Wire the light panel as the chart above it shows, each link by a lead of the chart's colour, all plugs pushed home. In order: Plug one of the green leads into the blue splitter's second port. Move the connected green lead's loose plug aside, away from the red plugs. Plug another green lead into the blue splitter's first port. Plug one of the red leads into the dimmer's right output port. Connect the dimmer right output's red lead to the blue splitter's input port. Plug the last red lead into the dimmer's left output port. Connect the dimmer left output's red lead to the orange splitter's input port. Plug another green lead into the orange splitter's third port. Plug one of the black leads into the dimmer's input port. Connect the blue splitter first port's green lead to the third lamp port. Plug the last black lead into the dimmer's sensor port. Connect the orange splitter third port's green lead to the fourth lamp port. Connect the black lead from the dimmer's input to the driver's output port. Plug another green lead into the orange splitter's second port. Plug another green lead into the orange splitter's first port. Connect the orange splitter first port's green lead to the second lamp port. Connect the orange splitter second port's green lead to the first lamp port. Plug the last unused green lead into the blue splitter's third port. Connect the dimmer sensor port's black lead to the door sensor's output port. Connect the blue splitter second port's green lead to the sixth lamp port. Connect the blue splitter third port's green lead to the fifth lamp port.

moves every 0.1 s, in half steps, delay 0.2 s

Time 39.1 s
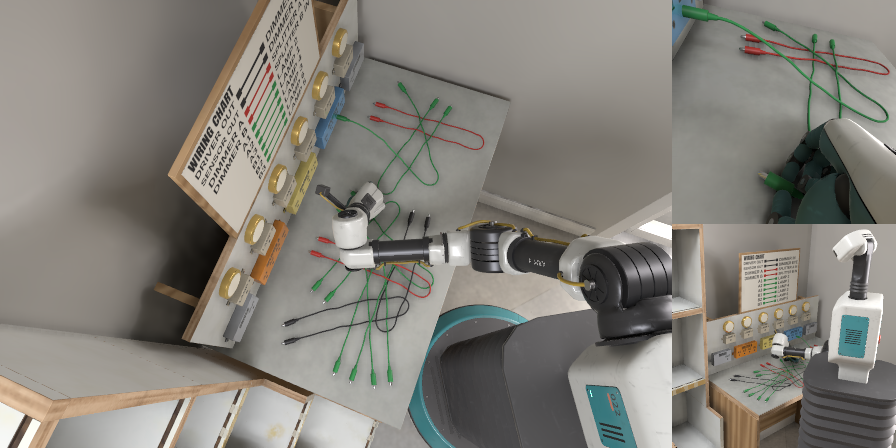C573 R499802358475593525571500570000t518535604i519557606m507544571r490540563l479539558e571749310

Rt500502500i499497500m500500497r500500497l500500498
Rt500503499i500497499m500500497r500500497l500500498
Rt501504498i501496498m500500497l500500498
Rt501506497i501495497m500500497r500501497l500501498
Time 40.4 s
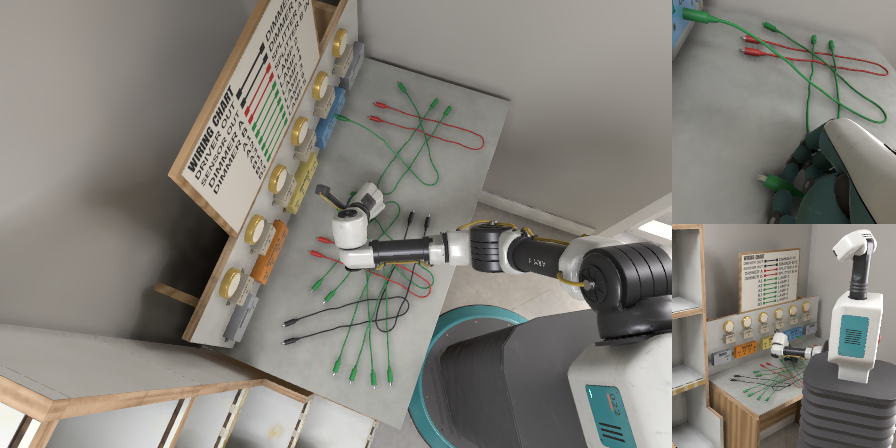C573 R499800358475593525571500570000t517535605i519557607m507545563r490542556l478542551e572749311

R507422525507490501500
R511412545511484500500t501505498
R515418572516478497500
R515430596518474496500
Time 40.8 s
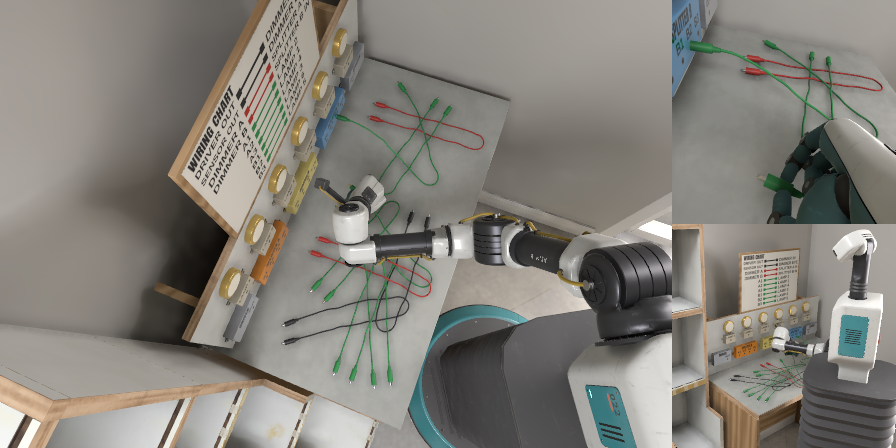C573 R500788362473593527568499573001t518535606i519557608m507545563r490543556l478542551e575747318

R511458613523470497500
R507482619523468497500
R499510606517472499500i501495497
R491526583510476502500t501506498i501494497
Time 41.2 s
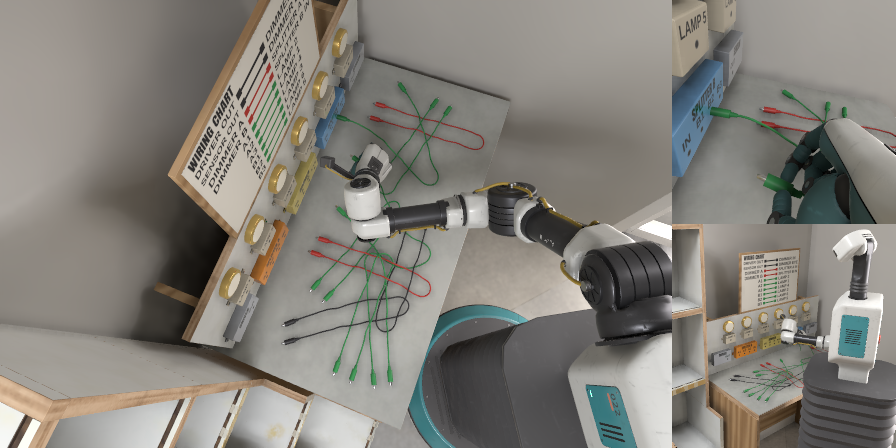C573 R502778380470590533555488583001t518535606i519557608m507545563r490543556l478542551e583738333

R487536554504482505500t501508497i501493496
R486534528501488506500t501509496i501492496
R490524511t502510495i502491495
R494510501499498503500t502511495i502490495
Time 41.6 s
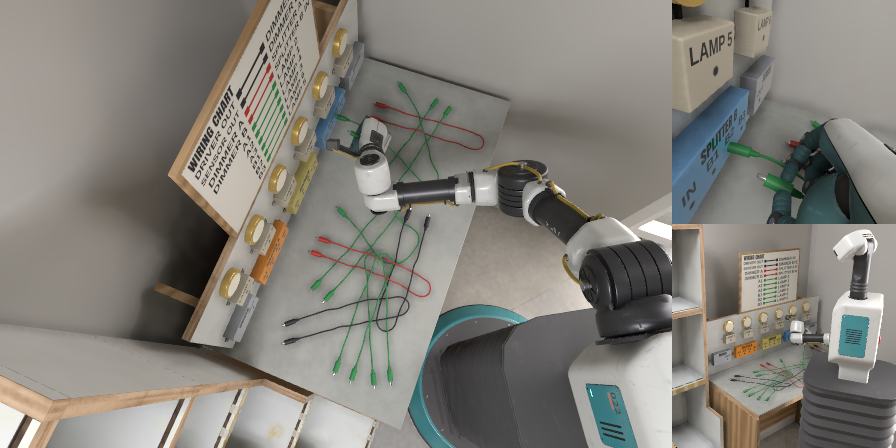C573 R500783395464587533542483589001t518535606i519557608m507545563r490543556l478542551e584736336

Rt501508496i501492496
Rt501504499i500495498
hold
Rt501504498
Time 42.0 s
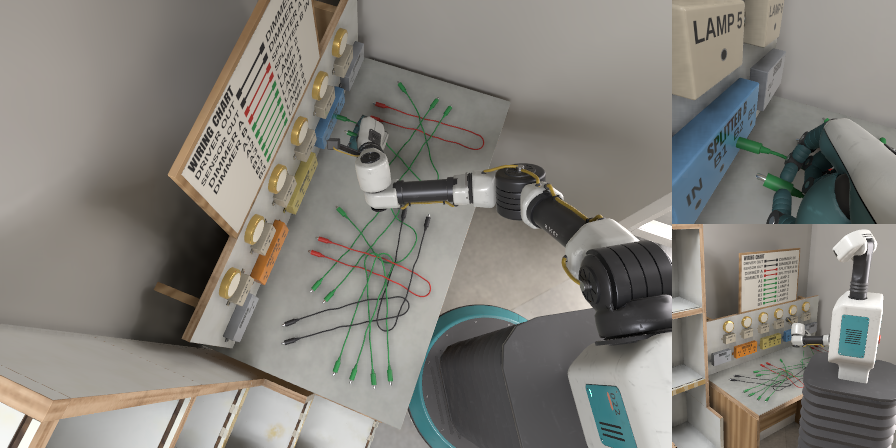C573 R499785396463587532541484590000t518535606i518557608m507545563r490543556l478542551e584736336

hold
hold
hold
hold
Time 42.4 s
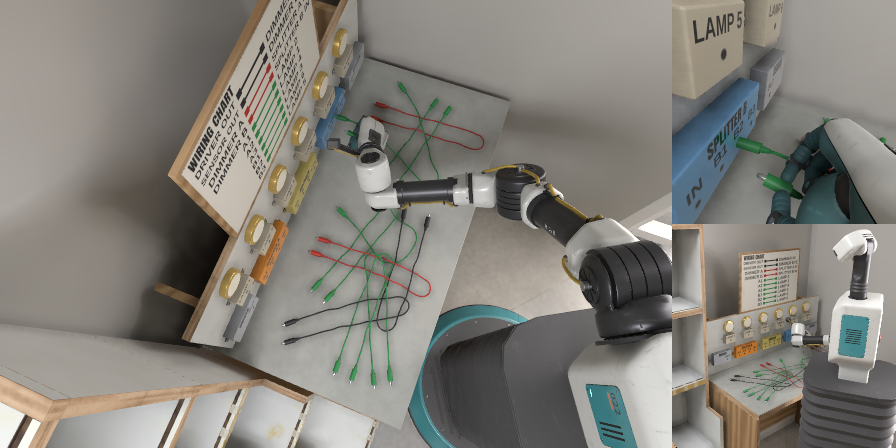C573 R499785396463587532541484590001t518534606i518557608m507545563r490543556l478542551e584736335

hold
hold
R490496502500494500500
R479498507499490498500
R470498511499486498500
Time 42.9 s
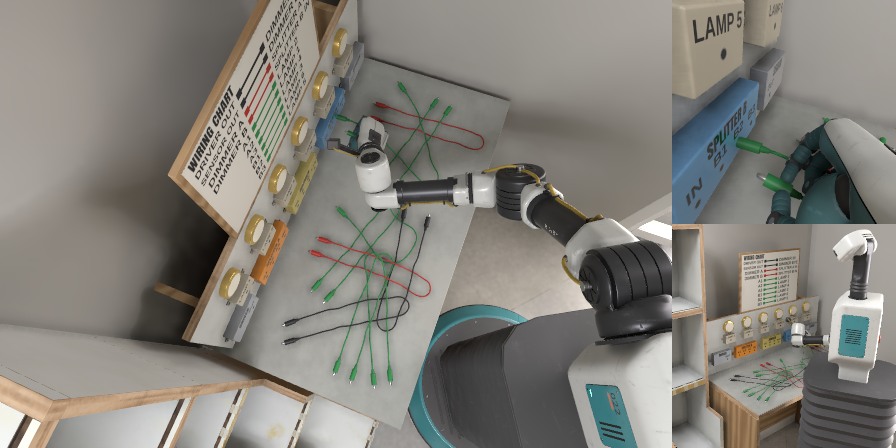C573 R498785396462587531540485591001t518534606i518557608m507545563r490543556l478542551e584736335

R469498509499488498500
R475496507
R480496504500496500500
R486496504t500507497i501494497
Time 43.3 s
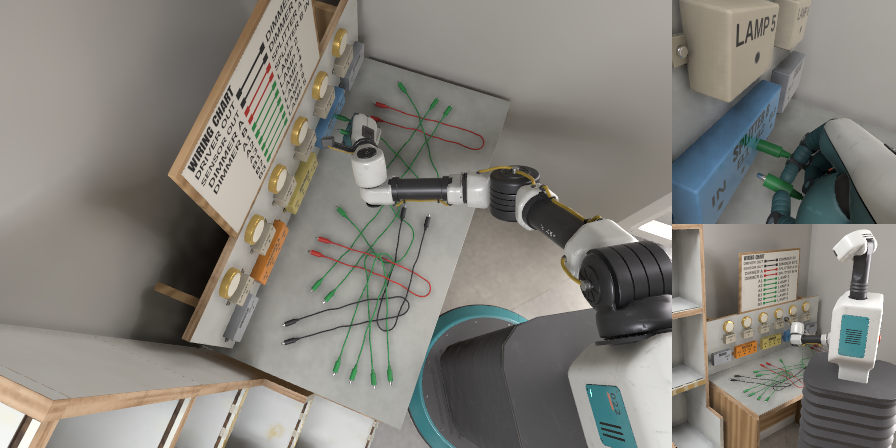C573 R493785398461588529534485593001t518534606i519556608m507545563r490543556l478542551e579736334

R491496504t500506498i501495498
R492492501
R491486500t500507497i501494497
R492486501t501509496
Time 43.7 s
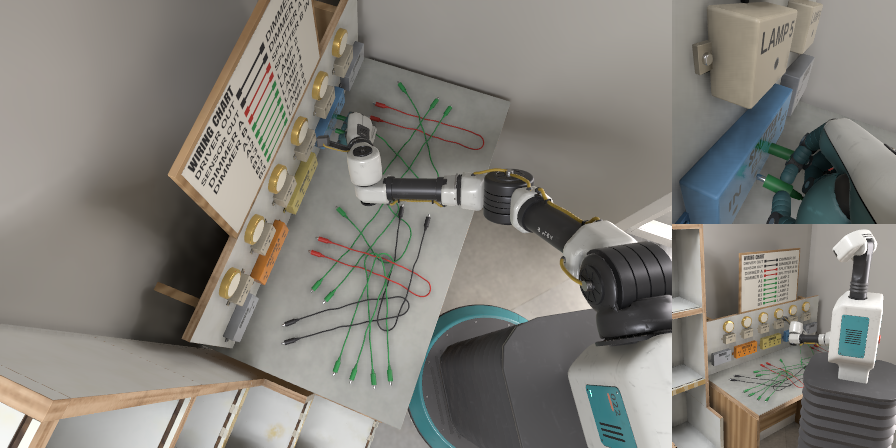C573 R491785398461588529533484593001t518534607i519556608m507545563r490543556l478542551e577737333

R496490500t501510495i502492495
Rt502511495i502491495
Rt502511495i502490494
Rt502511494i502489493
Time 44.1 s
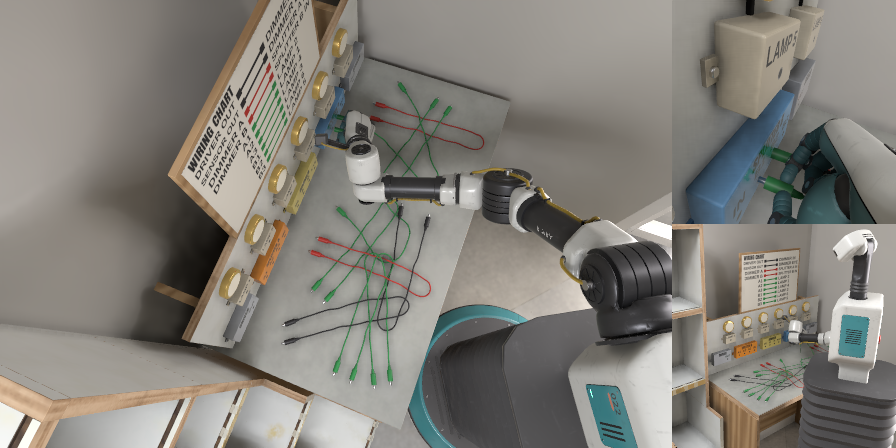C573 R491784399461588529533484593001t517535606i519556608m507545563r490543556l478542551e577736333

hold
hold
hold
hold
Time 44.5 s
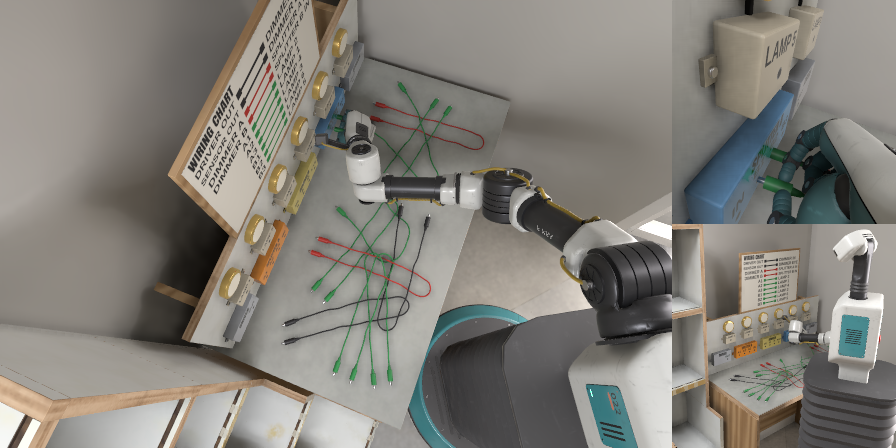C573 R491784399461588529533484593001t518535606i521557609m507545563r490543556l478542551e577736334

hold
R491494495501504502500
R484494494501508502500t502516491i501483488r499500501l501500501
R481494496501510502500t503521487i502479484
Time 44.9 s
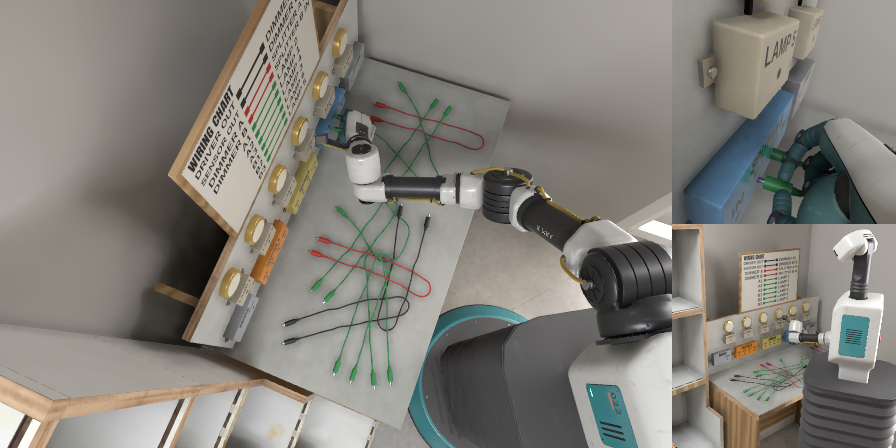C573 R491784399461588529534484593000t517535606i521557609m507545563r490543556l478542551e576736333

R479494496501508502500t504521487
R480494500t505521487r500500499
R480494500i505479484l500500499
R481492502
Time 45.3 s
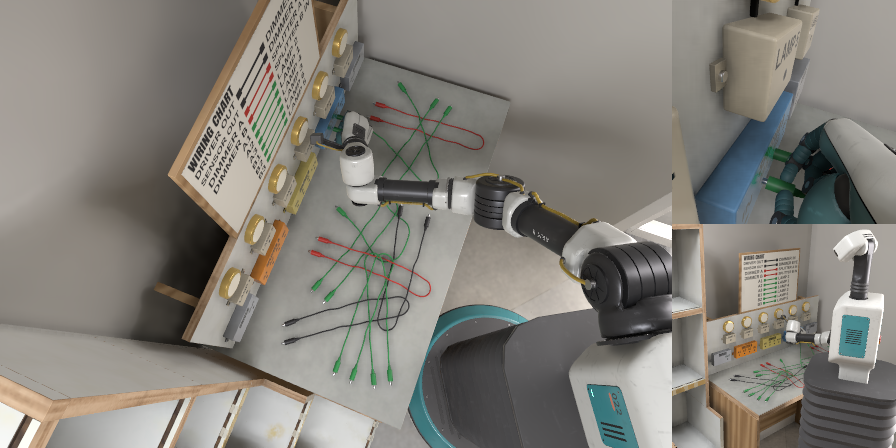C573 R489784399463587531540484590000t516536606i519557608m507545563r489543557l478542552e571737330

hold
hold
hold
R494492496t503511495i502488493
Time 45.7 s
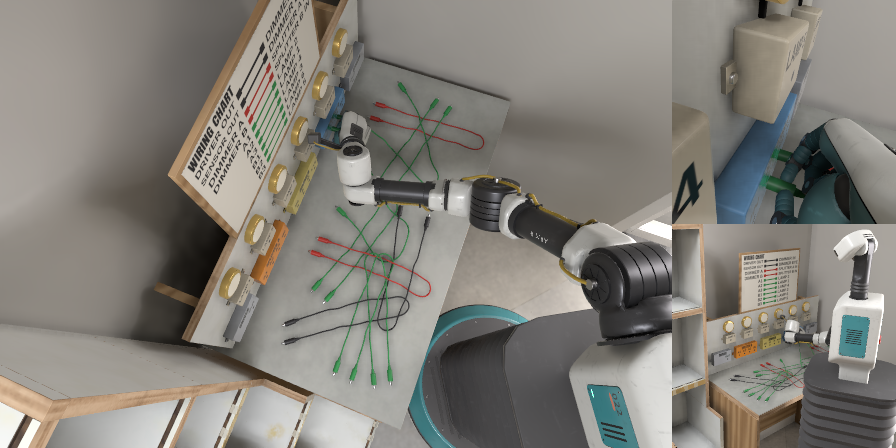C573 R488784399463587531540484590000t516536606i518557608m507545563r490543556l478542551e570737330

R498492495t500501500i500499500
Rt499498500i499502500
Rt499495500i496503499
R498496496t500494501i499504499
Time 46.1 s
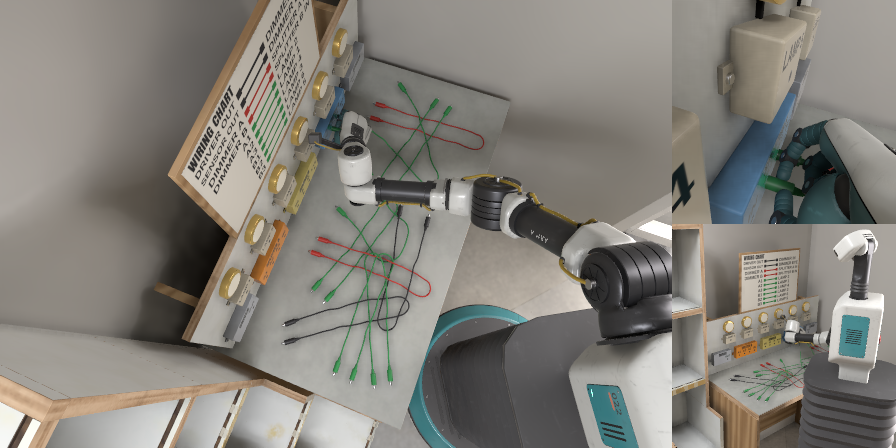C573 R488784399462587531539485591001t515536606i520558610m507545563r490543556l478542551e571737330

Rt500497500i499502499
Ri499502499
R503496497t501499499i499504499m500499502r500499502l500499501
R503490497t501498500m500499506r500499504l500498504
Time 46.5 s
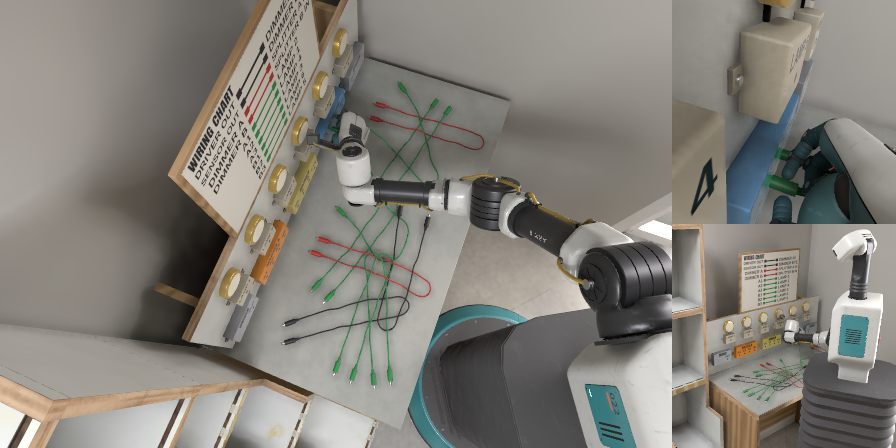C573 R488784399462587531539484591007t515531606i518562608m507545563r490543556l478542551e571737330

R506482493t502498501i500502500m500498507r500498508l501497504
R509472491t501499501m500499507r500499506l501499505
R517466488m500500505
R539466489499498503500m500501504r500500502l500500503
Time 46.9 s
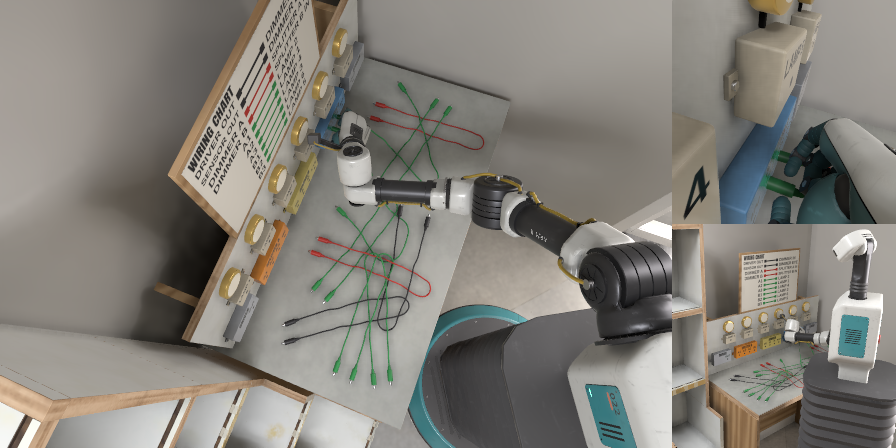C573 R489781398462587531539484591010t517529606i518565608m507543571r490541563l478539556e573737331

R563470494r500500502
R592486509495500498500r500500502l500500502
R611498527491504491500r500500502
R618520548486506484500l501500501
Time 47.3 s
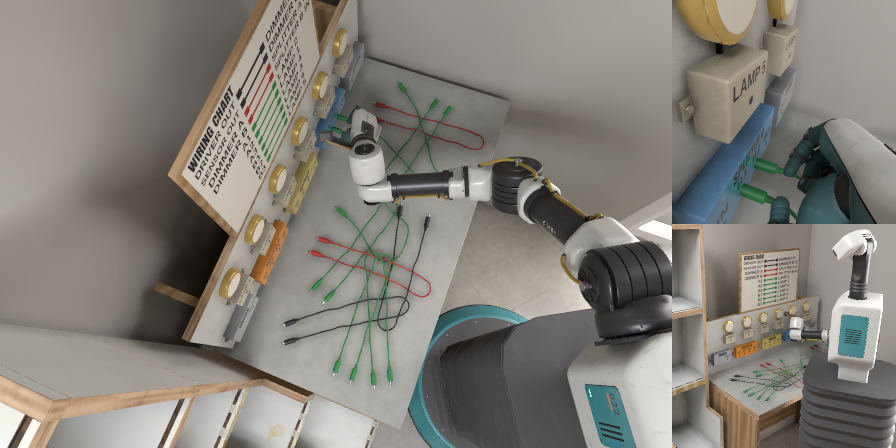C573 R498777397461587531539485591010t517529607i518565608m507544574r490541565l478539558e586730342

R612538560485508481500
R590552560483504486500
R567558551482500495500
R539554533484496503500
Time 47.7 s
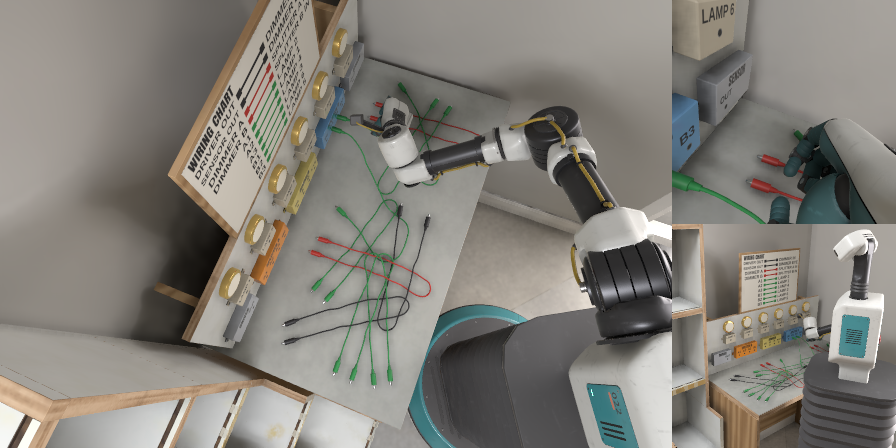C573 R519784407471593524541490591010t517529607i518565608m507544574r490540566l479539559e596711355

R521544517486494508500
R507526506
R503508501497498503500
hold
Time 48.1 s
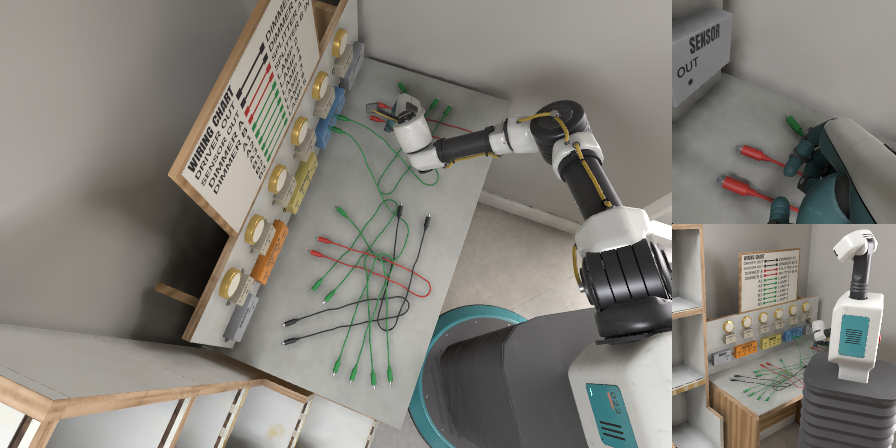C573 R524793412467593514538499592010t517529607i518565608m507544574r490540566l479539559e598712354

R499496498500500500500
hold
R501496497
hold
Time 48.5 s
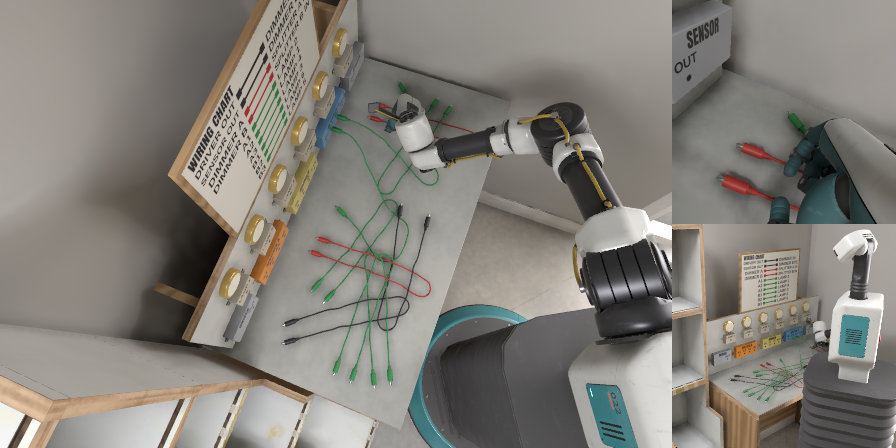C573 R524794412467593514538500592010t517529607i518565608m507544574r490540566l479539559e598713354

hold
R482502504500498500500
R465508509
R452516510500496500500
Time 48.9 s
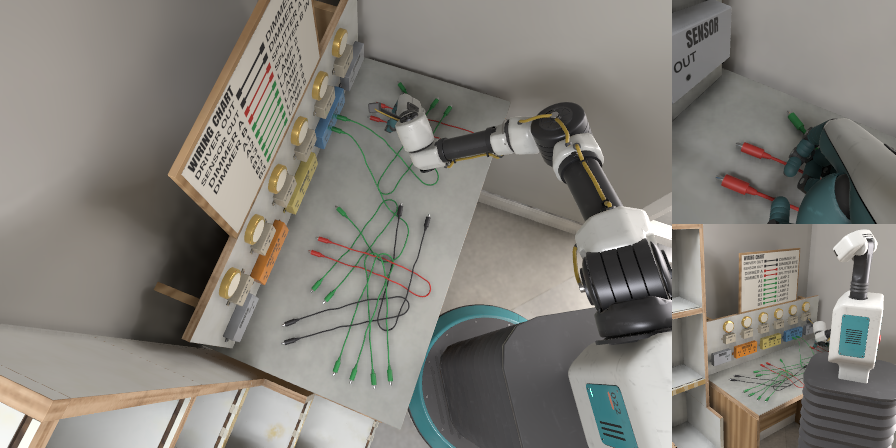C573 R523794412467593514538500593010t517529607i518565608m507544574r490540566l479539559e598714353

R453518508500496500500
R469520503
R486520498
R498518496
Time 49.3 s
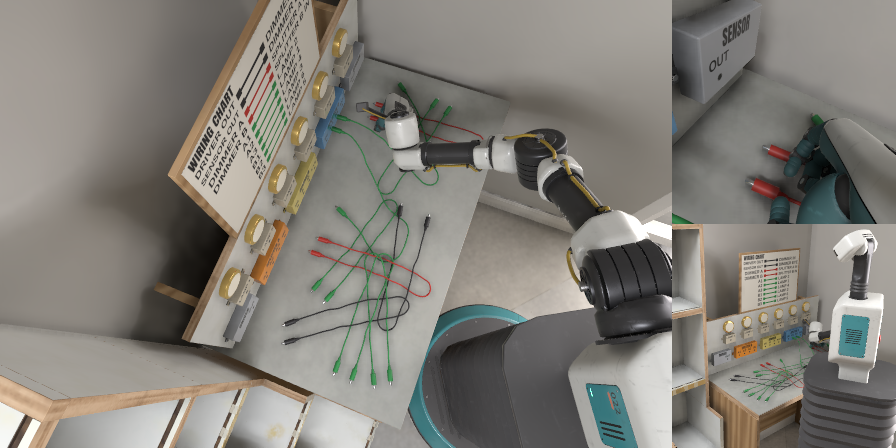C573 R515798414467593512536501593010t517529607i518565608m507544574r490540566l479539559e590726346

R501514497
R502508499
R501504497
hold
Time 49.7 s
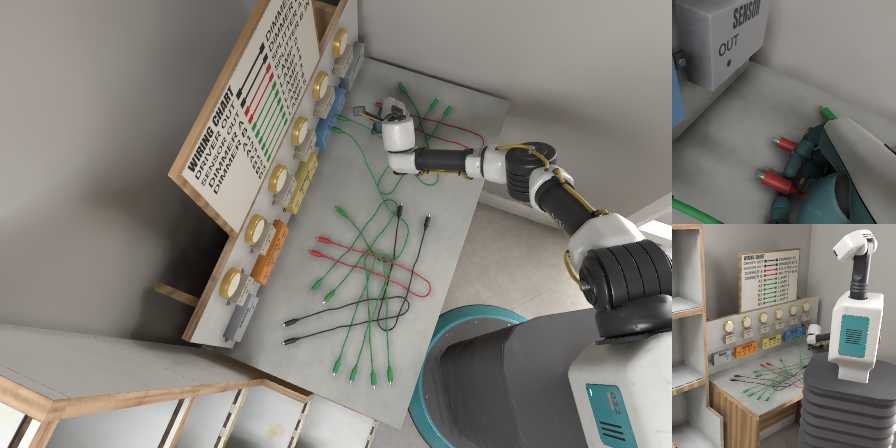C573 R515801414466593512536500593010t517529607i518565608m507544574r490540566l479539559e587729343

hold
hold
Rt500504500i500495500
hold
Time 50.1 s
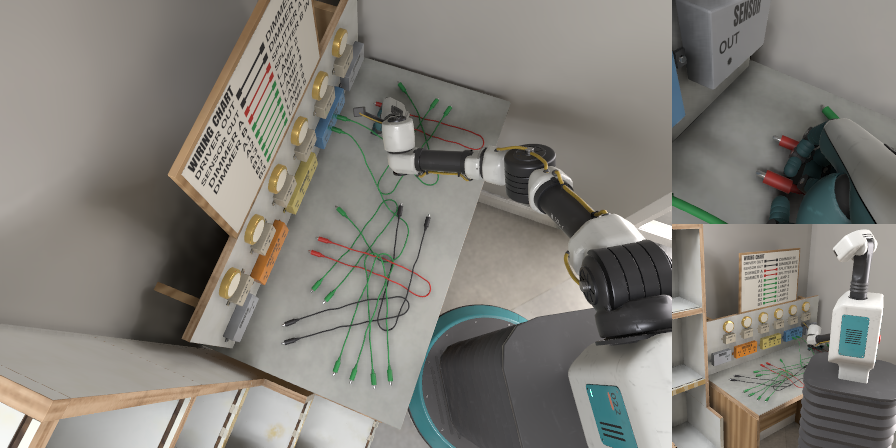C573 R515801414466593513536500593010t517530606i518565608m507544574r490540566l479539559e587730342

Rt500504500i500495500
Ri501495500
R501498497t500502500i501495500
Rt500498500i501495500
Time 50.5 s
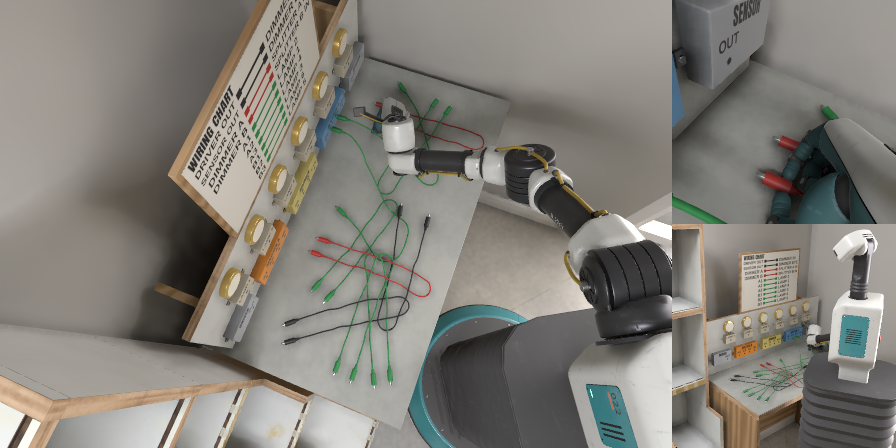C573 R515801414466593513536500593003t518533606i518560608m507544574r490540566l479539559e587730342

Rt500500499i500499499
Rt500504497i500496497m500500498r500500498l500500499
Rt501509496i501494496m500500497r500500497l500500497
Rm500500497
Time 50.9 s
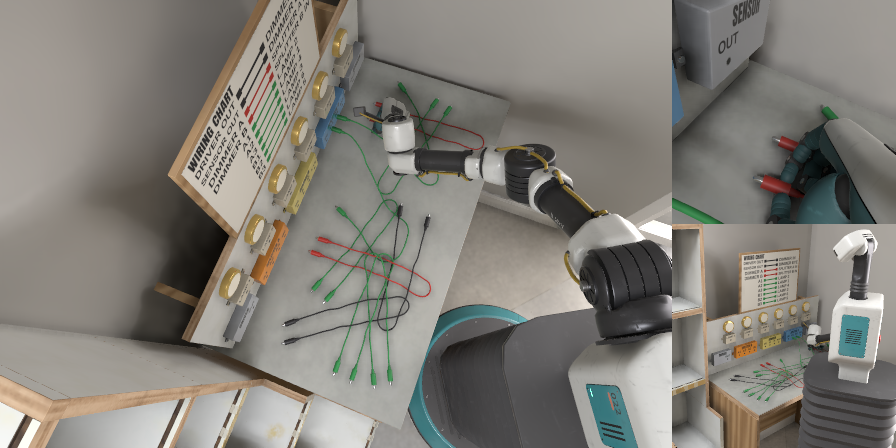C573 R515802414466593513536500593002t518533606i519557607m507544574r490540566l479539559e587730342

Rt501505498i501494498m500500497r500500497
Rt500502499i500497499m500500497r500500497l501501498
Rm500500497l501501498
Rm500500497r500500497l501501498
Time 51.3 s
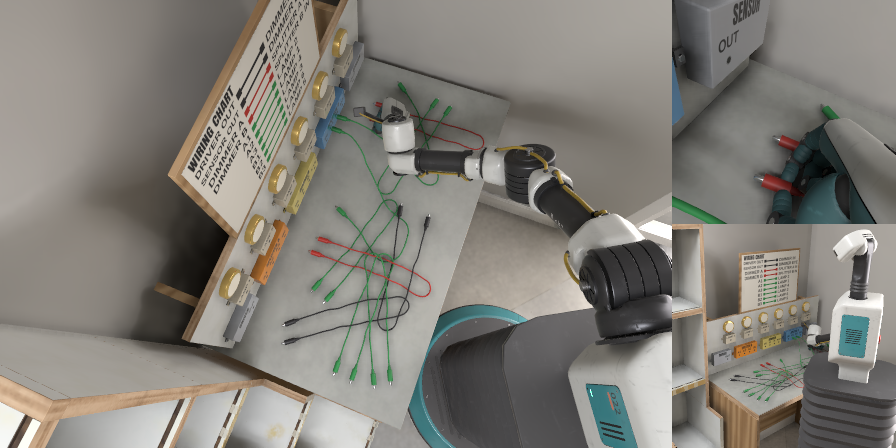C573 R515802414466593513536500593001t518535605i519557607m507544569r490540562l479540556e587730342

Rm500500497l500500498
Rt500503499i501496498m500500497r500501497l500500498
R501492497m500500497l500500498
R501484497
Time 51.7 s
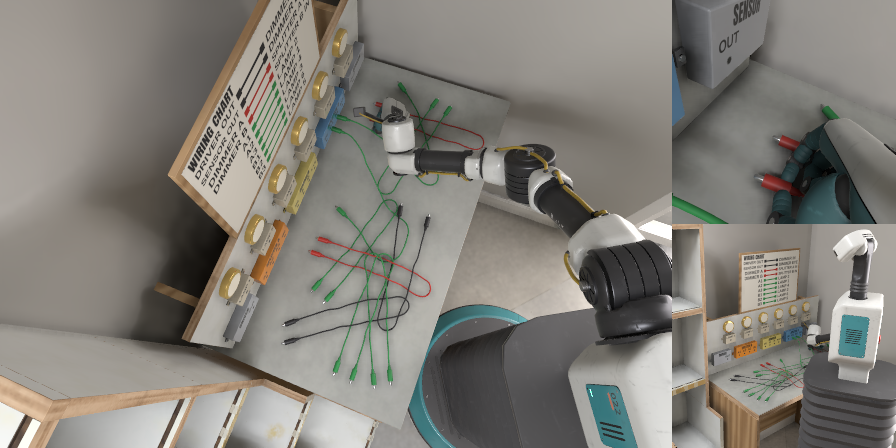C573 R515802414466593513536500593001t518535605i519557607m507544566r490540559l479540553e587730342

R500474500m500501498r500501498l500501499
R503466501502500499500
R512462508506500495500
R522462505509502490500r499501499l500501499
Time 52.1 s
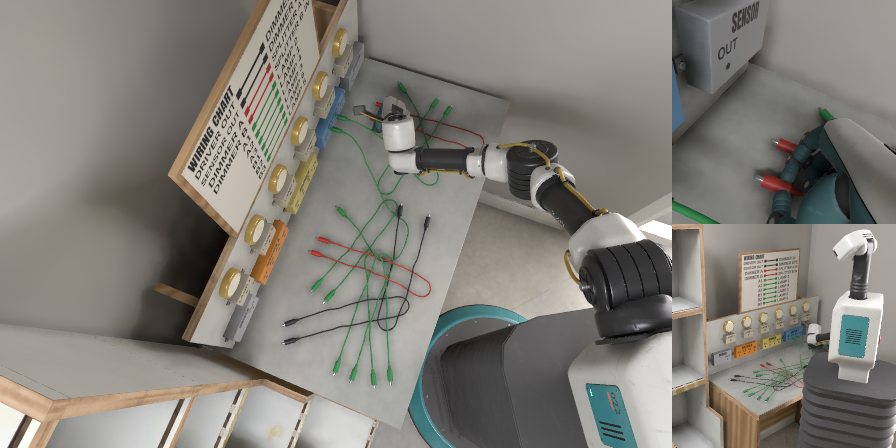C573 R515798414466593513536500593001t518535606i519557607m507545563r490542557l478541552e589727345

R510470474505500491500
R489476435499496494500
R470456428502498499500t501504498i501495498
R464428444507504501500t501505498i501494498
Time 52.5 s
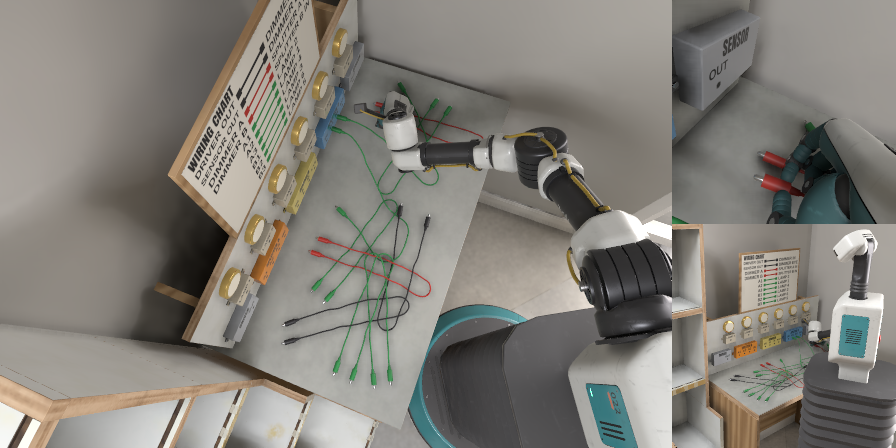C573 R517794410471594516535495593001t518535606i519557607m507545563r489543556l478542551e593723348

R466430438504510505500t501507497i501492497
R469458415496510506500t500509496i501491495
R467482392490508511500t501510496i502490495
R461492382487504515500t501511495i502489494
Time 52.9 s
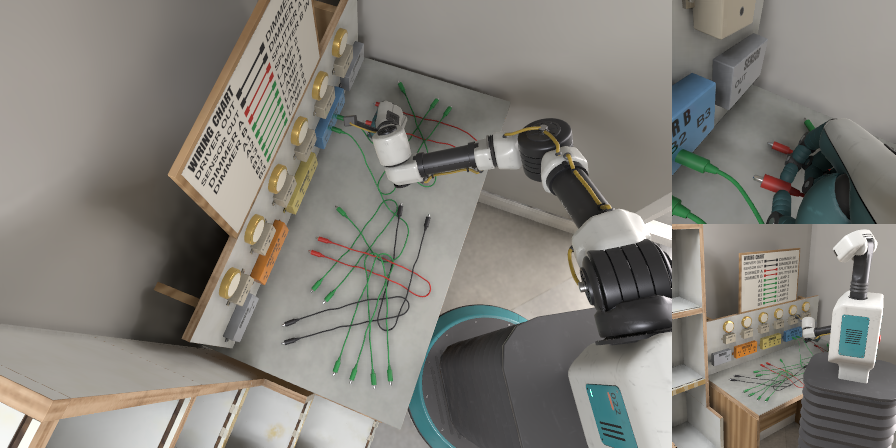C573 R510783398470593519539494592001t518535606i519556608m507545563r489543556l478542551e593720350

R453494381486502517500
R448494383486500517500
R440496389486500517500t501508496i501493496
R434500396486500517500t501505498i501495498
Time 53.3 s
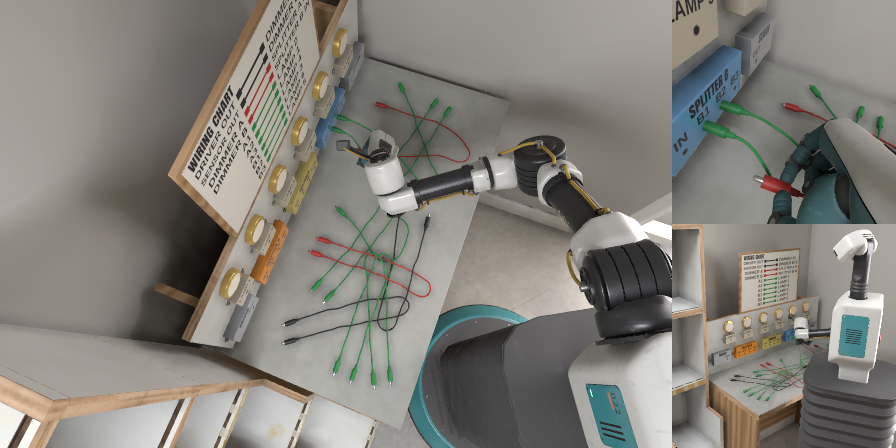C573 R501782374459591511541508591001t517535606i519556608m507545563r489543556l478542551e591730342

R432506416489500514500
R434512440493500510500i501495497
R444514468498502505500
R459512486
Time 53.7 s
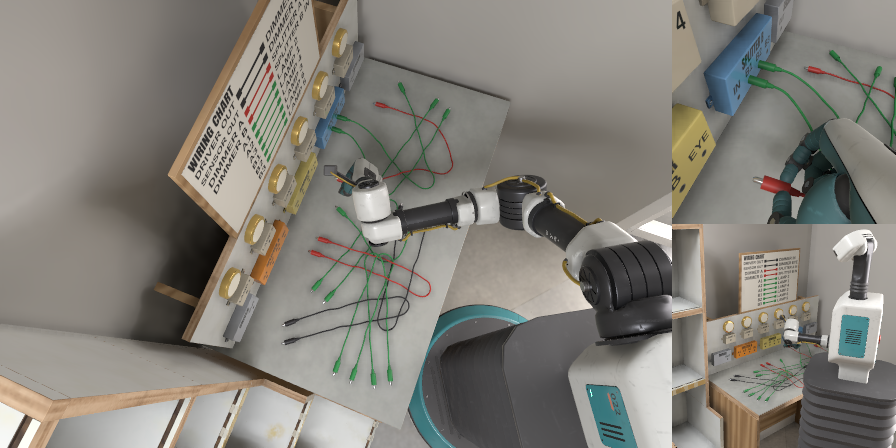C573 R489783360453588505540517590001t517534606i519556608m507545563r489543556l478542551e583743328

R477506497
hold
hold
hold
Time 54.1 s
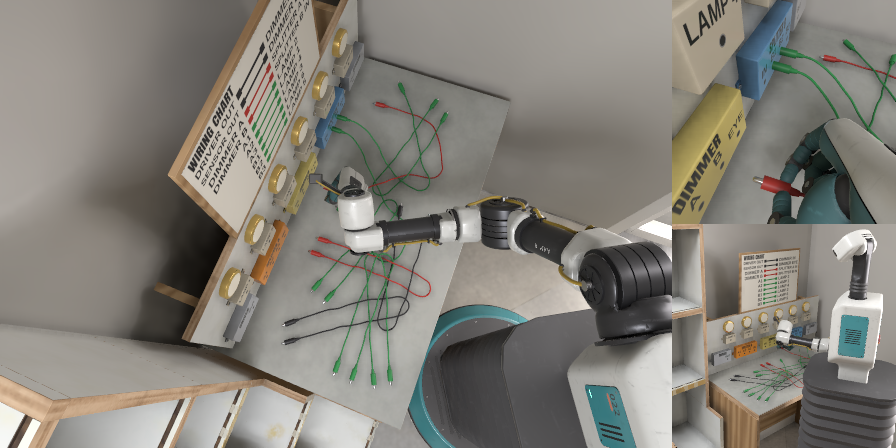C573 R484785359452587505541517590001t517534606i519556608m507545563r489543556l478542551e577745322

hold
hold
hold
R490496502500502500500
R481494506
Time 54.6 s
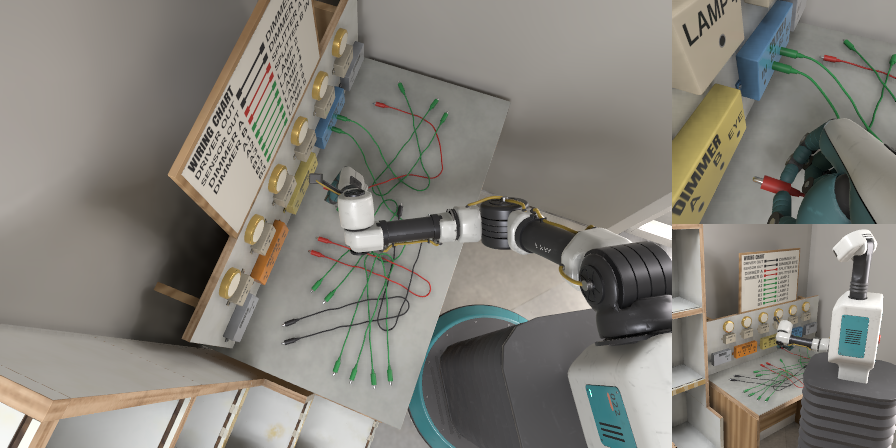C573 R484785359452587505541517590001t517534606i519556608m507545563r489543556l478542551e577745322

R472492510500504500500
R472494510
R477494508
R485496505
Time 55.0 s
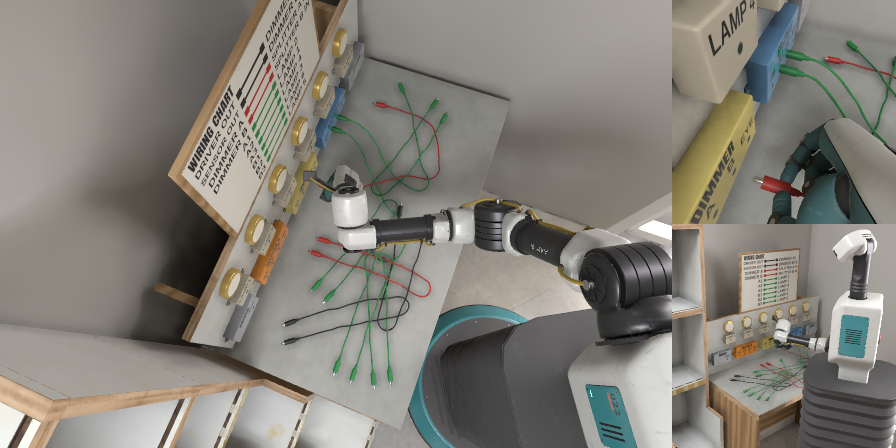C573 R479785361452587506543517589001t517534606i519556608m507545563r489543556l478542551e571744320

R489496505
R491494504
R493490503
R494486501t500505498i501494497
